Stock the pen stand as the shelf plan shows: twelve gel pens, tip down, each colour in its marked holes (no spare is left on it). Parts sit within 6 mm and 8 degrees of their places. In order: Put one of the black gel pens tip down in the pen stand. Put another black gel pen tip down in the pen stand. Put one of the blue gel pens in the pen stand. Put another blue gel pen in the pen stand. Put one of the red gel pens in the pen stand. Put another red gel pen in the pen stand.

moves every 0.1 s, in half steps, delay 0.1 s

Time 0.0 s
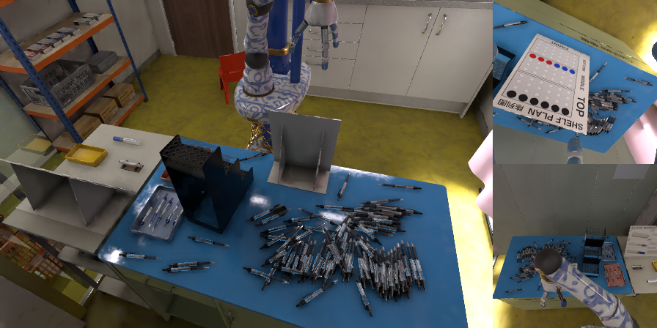C546 R549603472500600501592500460142t500418647i571541647m429541647e506581528

hold
R489514497500504500500t500506500i495497500m505497500
R473536489500510500500t500512500i490494500m510494500
R452560485500524500500i490494500m510494500
R435582484500538500500t500509499i491495499m509495499
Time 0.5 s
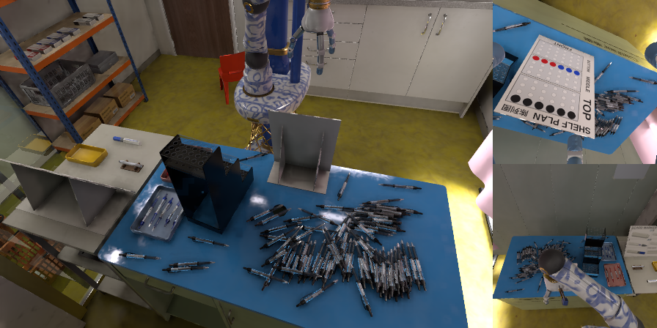C546 R543611470500600501588501452127t500428647i562536647m438536647e500579532

R424594490500548500500t500506500i491495500m509495500
R422598497499556499500t500506500i490495500m510495500
R424598504499556499500t500506500i490494500m510494500
R426598509499550501500t500507500i490494500m510494500
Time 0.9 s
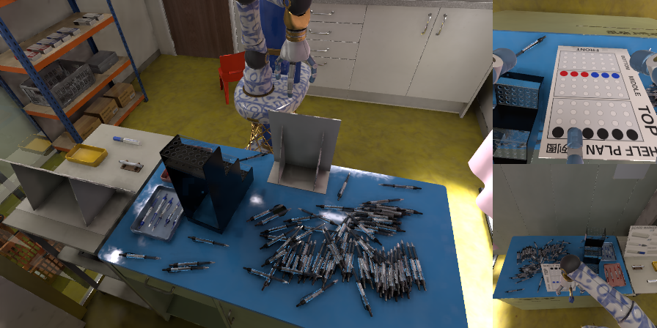C546 R527632470500600501563500422105t500436647i551530647m449530647e493574544

R430600511499540501500t500507500i490494500m510494500
R435604512497532500500t500508500i490494500m510494500
R440610510499524499500t500508500i490494500m510494500
R449612504500518500500t500509500i490494500m510494500
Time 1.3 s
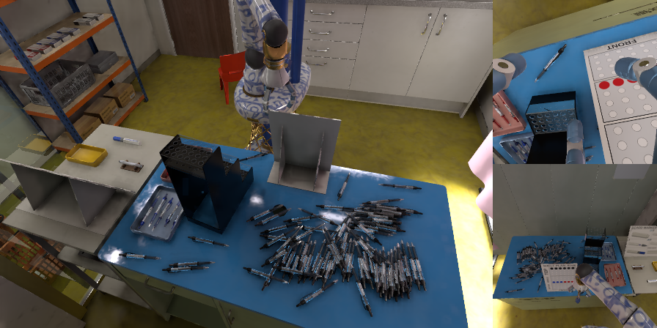C546 R513655472500600500541500409082t500445647i540523647m460523647e492572549

R456616495499514501500t500509500i489494500m511494500e467516465
R462618489499514501500t500509500i489494500m511494500
R469614485500512500500t500512500i489494500m511494500
R478608482499512501500t500512500i489494500m511494500
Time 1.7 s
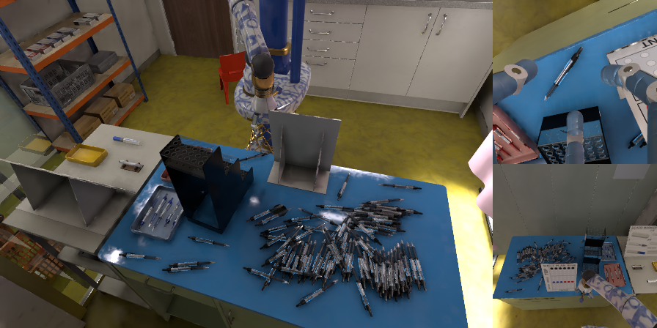C546 R505680471500600501531501405055t500457647i528516647m472516647e484577538

R488590484499508501500t500512500i495497500m505497500
R493568490499504501500t500512500i495497500m505497500
R497540494t500512500
Rt500504499i493496498m507496498
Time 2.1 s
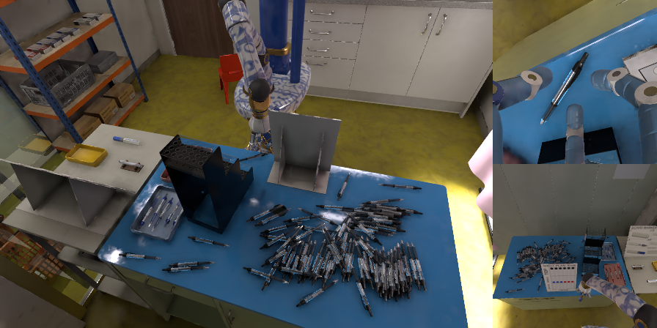C546 R503696468500600501527501404035t500472647i521512647m479512647e482583529

Rt500511495i483490491m517490491
Rt500502499i498499499m502499499
Rt500502501i505503502m495503502
R500500500
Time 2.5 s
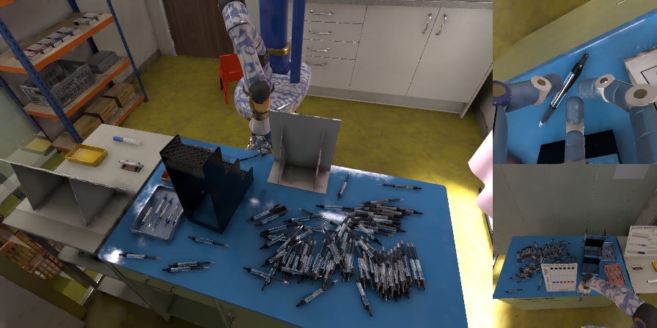C546 R503696468500600500527500404021t500478645i514508644m486508644e482583529

R499502499i506503502m494503502
R493514493
R488524487
R485532484500502500500
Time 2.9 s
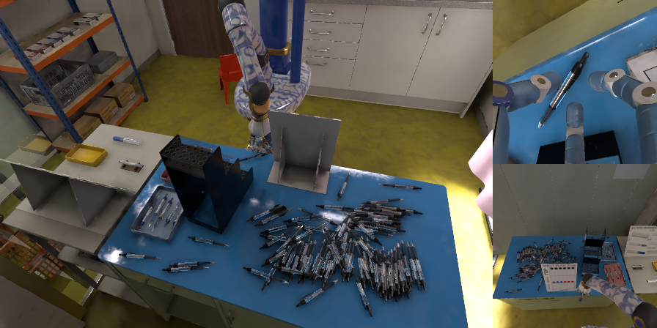C546 R502699467500600500527500404030t500477646i520511646m480511646e481585527

R486536488
R492536494
R497532497
R500524500
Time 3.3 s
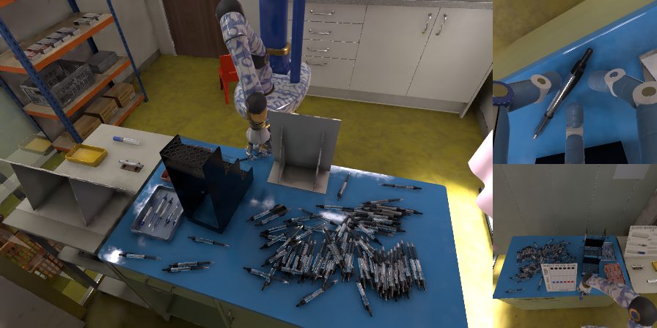C546 R500706465500600500527500404030t500477646i520511646m480511646e479589522

R501516501
R500516500
Rm501499500
Rt500504499i495497498m506497498
Rt500508497i489494496m511494495
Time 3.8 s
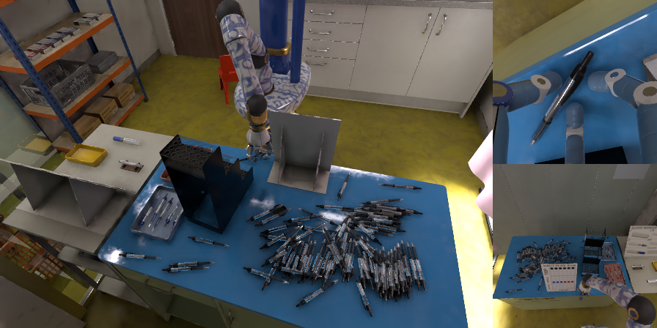C546 R500707465500600500527500404029t500477646i520511646m480511646e479589522

R500514500t500511496i486492494m514492494
R500506497t500507498i492495497m508495497
R500500497t500500501i501500501m499500501
R501498499t500500501
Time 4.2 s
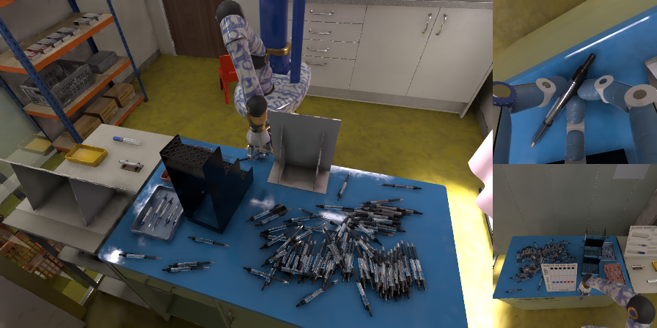C546 R500707465500600501527501404010t500483644i509506642m491506642e479589522

R501498499t500501501i503501502m498501502
R500488500i501500501m499500501
R500472500t500502500
R500450500t500502500i499499500m501499500
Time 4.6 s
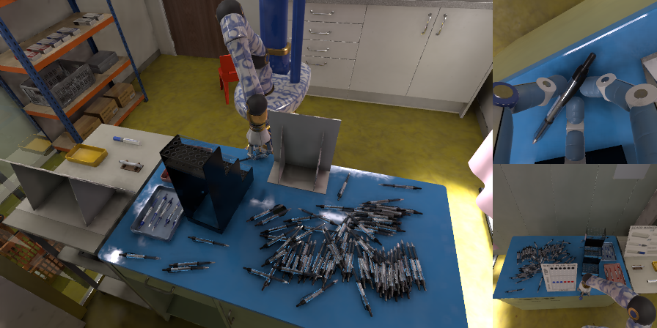C546 R500704465500600500527500404013t500484645i512507644m488507644e480588523

R501438501t500502500
R501458501i498499500m502499500
R500486500t500498502i503501503m497501503
Rt500501502i501500503m499500503
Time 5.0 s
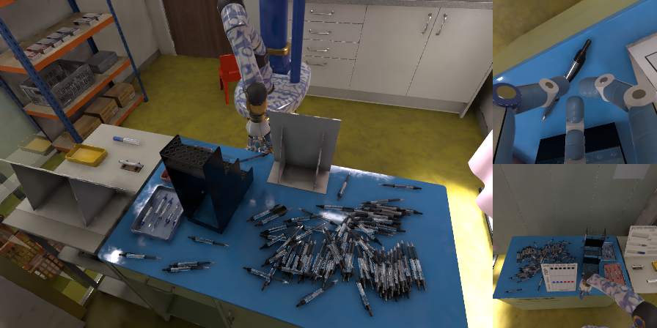C546 R500696465500600500527500404011t500485645i511506644m489506644e481584528

Ri500500502m500500502
Rt500504501i497498501m503498501
Rt500505500i495498500m504498500
Rt500505500i495498500m505498500
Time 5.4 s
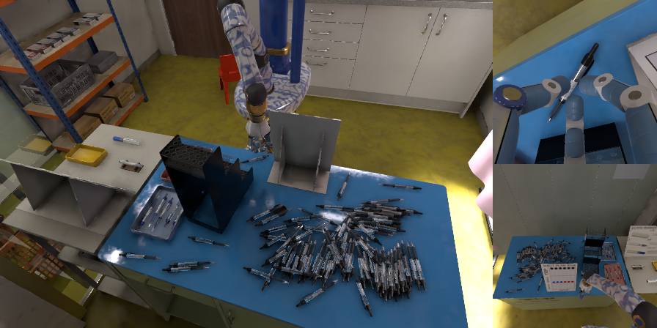C546 R500696465500600500527500404008t500488647i510506647m490506647e481584528

Rt500506500i495497500m505497500
R499496501t500497500i503501500m498501500
R497474508499502499500t500490500i509505500m491505500
R494450517499508499500t500487499i511506499m489506499
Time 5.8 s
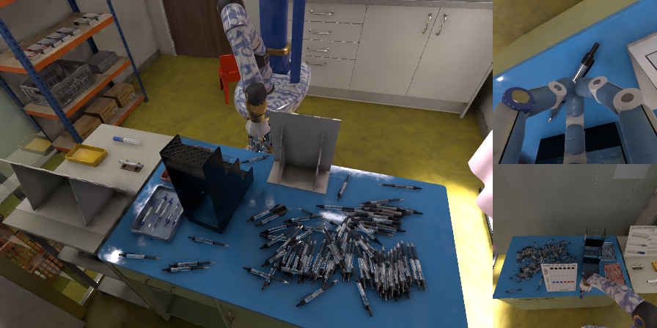C546 R500694466500600500526500403007t500488647i510506647m490506647e481583530

R488428531499528501500
R483422538499548501500t500495500i505503500
R488440528499566501500
R497470508496578501500
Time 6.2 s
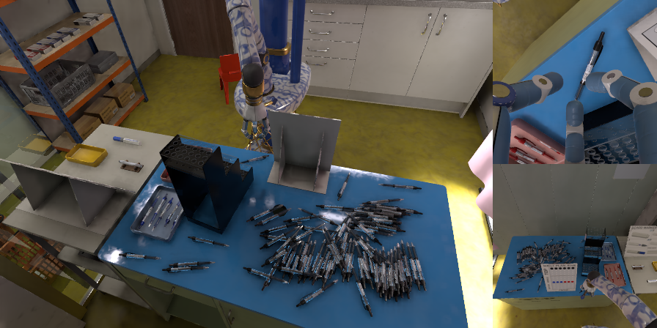C546 R497679472499600498494498400026t500478647i518510646m482510646e487575543

R512502483496580501500e509502489
R523528469496578501500
R526556464494566500500
R528574471494548500500
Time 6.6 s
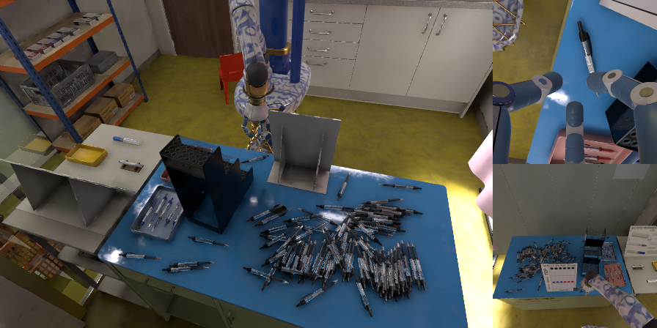C546 R501685467496600497442495419027t500478647i518511647m482510646e489577536

R517568483494528500500
R507552493497512500500
R503528500
hold
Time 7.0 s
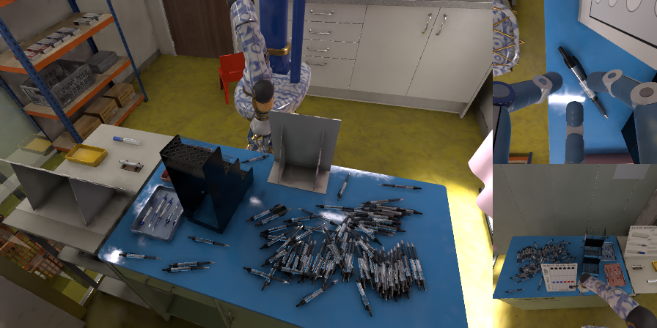C546 R503696465495600496432494427027t500478647i519511647m482510646e489582529

hold
hold
R493510501
R487522501500498500500
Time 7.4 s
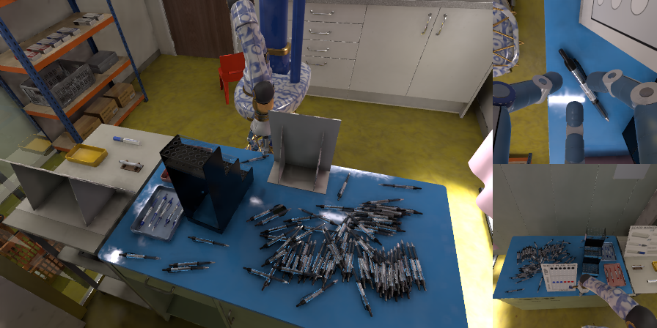C546 R503697465495600495432493427027t500478647i519511647m482510646e489582528

R486532502
R489534503500498500500
R493534501
R497530500
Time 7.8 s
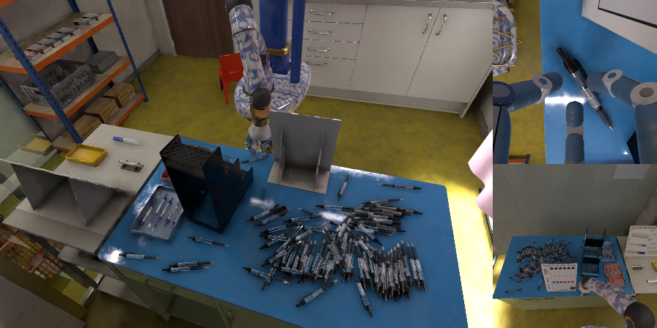C546 R500704465495600496433494426027t500478647i519511647m482510646e488584525

R499524501
R499516501
hold
hold
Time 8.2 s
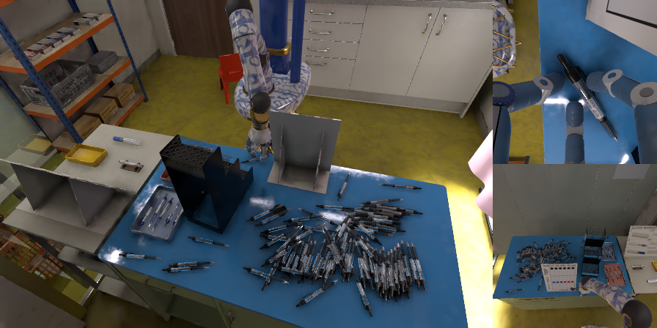C546 R501707466496600496433494426026t500480645i519511647m482510646e488585523

R497510497
Rt500497502
hold
R496506498
R496504498t500499502i498499500m502499500
Rt500503501i496498500m504498500
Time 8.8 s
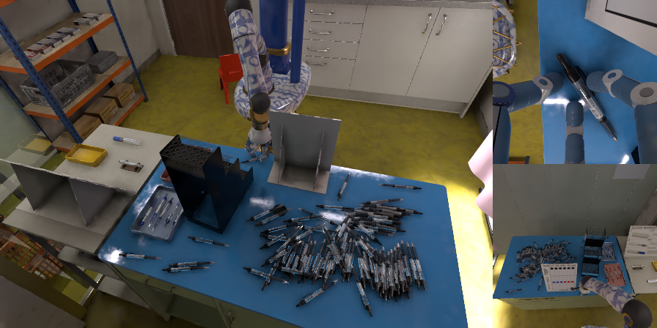C546 R501706465496600496433494426026t500479646i518511647m482510646e487585523

hold
Rt500505500i496498500m504498500
R499506499t500505500i496497500m504498500
Rt500504500i496497500m504498500
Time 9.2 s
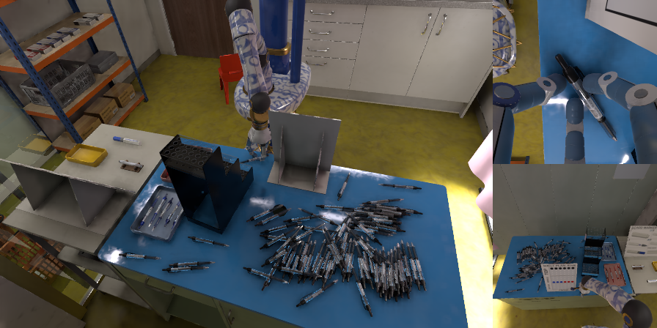C546 R501706465496600496433494426017t500484646i514508647m486508646e488585523

Rt500504500i500500499m504498500
Rt500504501i501500500m504497500
Rt500504500m505497499
Rt500504500m505497500
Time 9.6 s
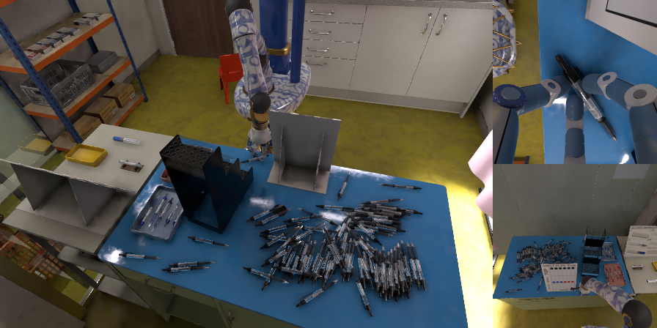C546 R501706466496600496433494426012t500487647i515509647m489506647e488585523

Rt500505500m505498500
Rt500505500m505498500
Rt500505500m506498499
Rt500506500i499499499m505498499
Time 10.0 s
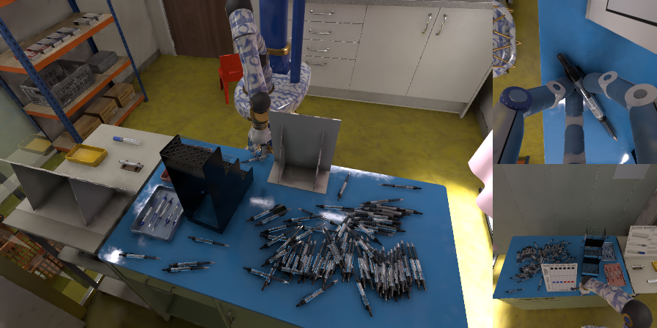C546 R500706466495600496433494426008t500491647i516509647m492504648e488585523

Rt500503498i494496497m506497496
Rt500505496i490494495m509495494
R497504497
R499494499i491495496m508496495
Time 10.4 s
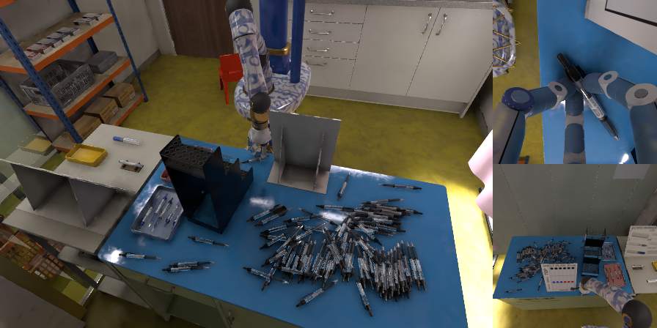C546 R500706465495600495433493426006t500492646i515508647m494503647e488585523

R500478500
R500452500
R500436503
R501456501
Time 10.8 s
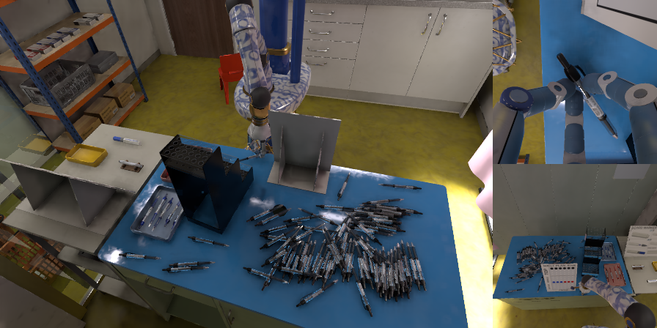C546 R500698465495600495433493426005t500492646i515508647m494503646e488582529

R500484500
hold
hold
R497472494497500500500
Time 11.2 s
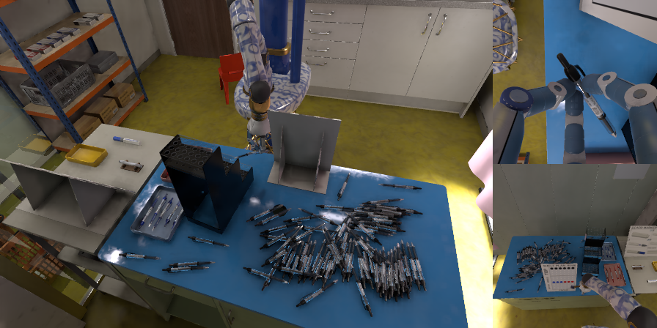C546 R500696465495600495433493426005t500492646i514508646m494503646e489581530

R493440487494502497500
R485408481486504491500
R479392475480504488500
R474382472475506482500
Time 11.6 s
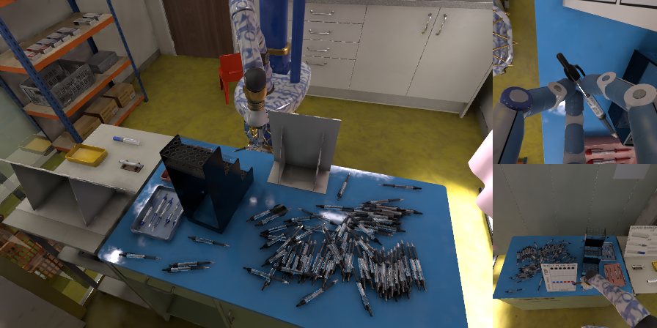C546 R498678461500599486431490428004t500492646i514508646m494503646e489575541

R468384472474508478500
R464386474475508471500
R465390475477510467500
R464392474478512463500
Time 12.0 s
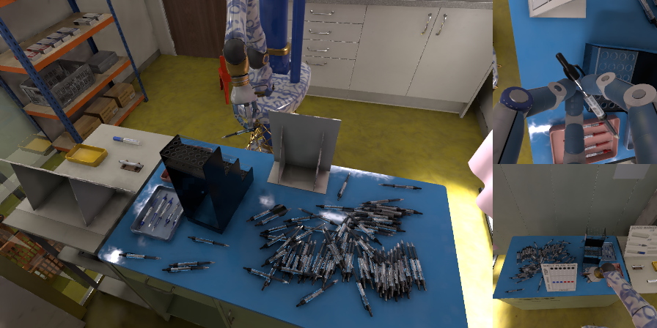C546 R491654455517593468424492435000t500493646i510505644m495504646e490571553

R460392472481516460500e478500518
R457394469484518457500i498499499
R456394468486522453500t500503501i500500503m502498501
R454398463489526450500
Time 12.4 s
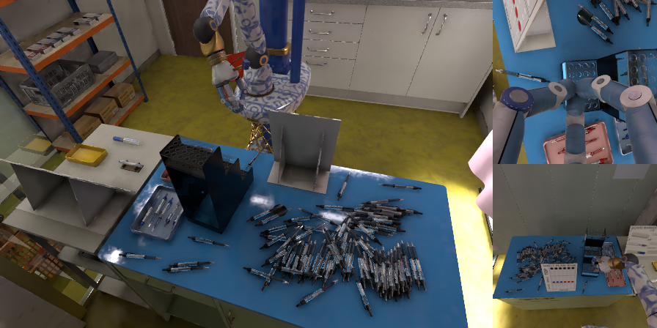C546 R483630448538580453416509446000t500493646i509505644m495504647e485572555

R452402458490530449500m502498500
R452410449492534445500i496498500
R452418444492536445500i495497500
R467448460494524462500
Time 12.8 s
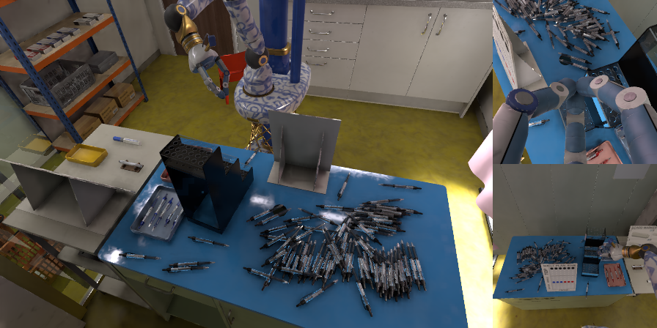C546 R473610437551559438414539466000t500493648i508505647m494504648e476575551

R486480483t500505498i496498498m506496497
R497498497499504496500t500506498i496498497m507495496
R500502500t500506497
hold
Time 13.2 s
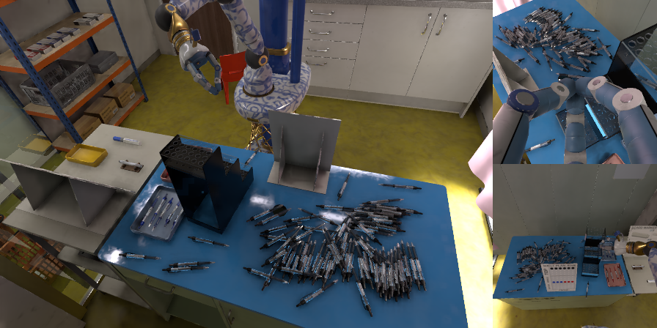C546 R472607435552555435416545470000t500494648i508504647m494504648e474576550

R500500500
Ri495497497
Rm506496496
R503510503503500503500t500504497i496498497m505497496
R510534507508498506500t500496499i502501499m498501498
R515560513515496510500t500487500i508505500m490505499
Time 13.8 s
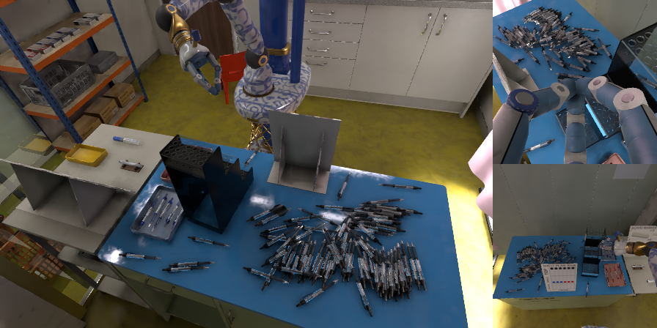C546 R472609436552556436415544470000t500494647i508504647m494505648e475576550

R522580520524496516500t500485499i511506500m487507499
R523592527531498521500t500488500
R525594529535504519500
R522596529539510515500m497501500
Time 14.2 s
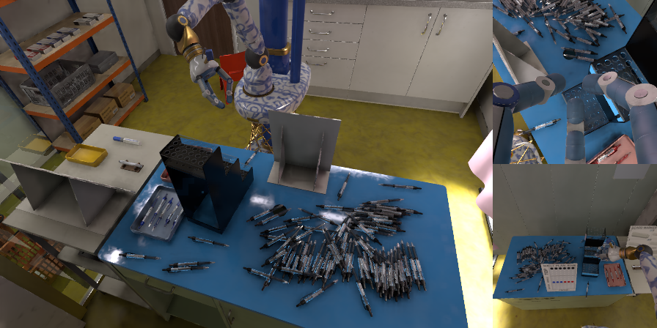C546 R477627441545573448411539476025t500479646i517510646m483511646e479575549

R522596532541518514500
R522598532541526514500
R523598530539532515500
R521600527538534517500
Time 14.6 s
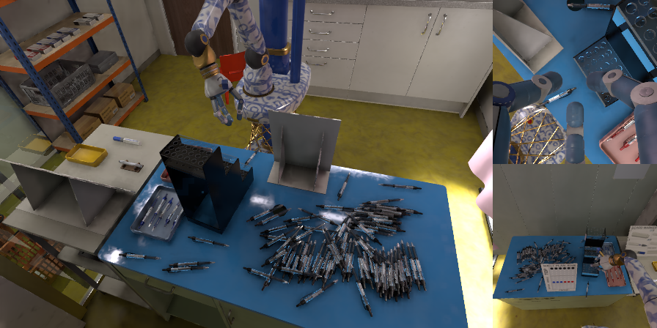C546 R481649448531589467406533501028t500478647i519511647m481511646e483575546

R519600523536536518500
R519600520535540519500
R519604517532542519500
R517606512528538518500
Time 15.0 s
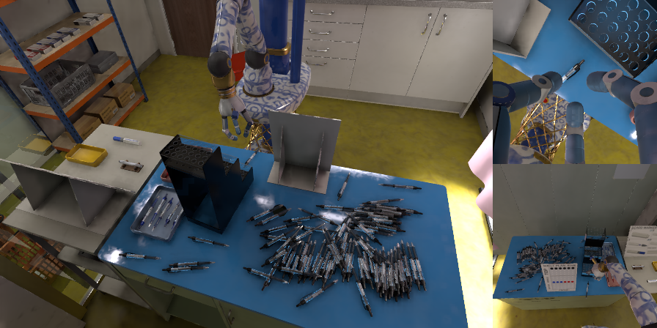C546 R485671454512598486407516534028t500478647i519511647m481511646e486578536

R514602506522530515500
R511590503515520513500
R507568502507510507500
R503542500503504503500
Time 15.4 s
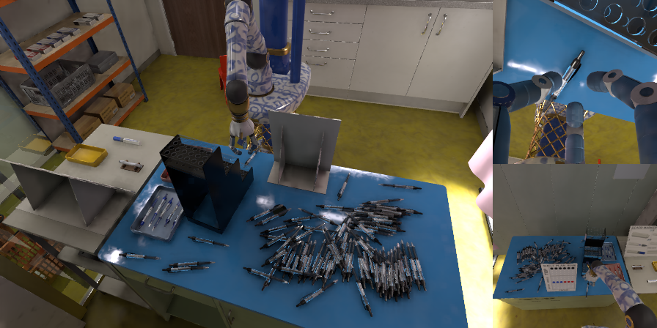C546 R487692456501600499415501552028t500478647i519511647m481511646e488585524

R500518500
hold
hold
R500500500
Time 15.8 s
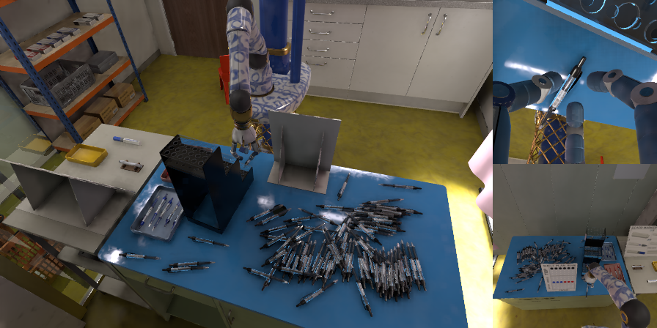C546 R487696456500600500415500553028t500478647i519511647m481511646e488586523

hold
R500506506
R501516516
R502526523500498500500
R502532523
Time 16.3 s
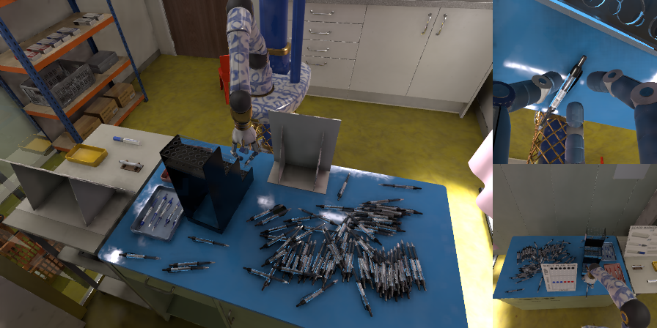C546 R487698458500600500415500553028t500478647i519511647m481511646e488586523

R501534518500498500500e492506494
R500534508
R500530503
R500522500
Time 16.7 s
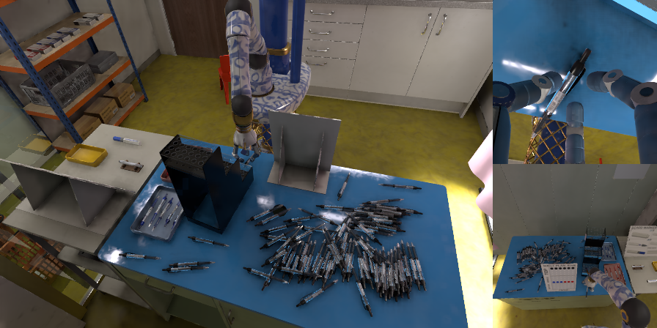C546 R488705461500600500414500552028t500478647i519511647m481511646e487588521

R500514500
R500508500
Rm500500501
hold
hold
